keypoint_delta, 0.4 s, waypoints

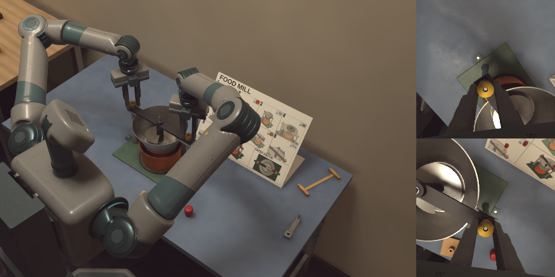R -15 1278 1223, 0 100 0, 96 0 -27, 27. L -231 1278 1382, 0 100 1, 90 -1 44, 29. Base. Camera 1498, 3 73 69, 100 -4 0

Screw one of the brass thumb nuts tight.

R500501500536500524464500475 L499501501472501464528500531 B500500500
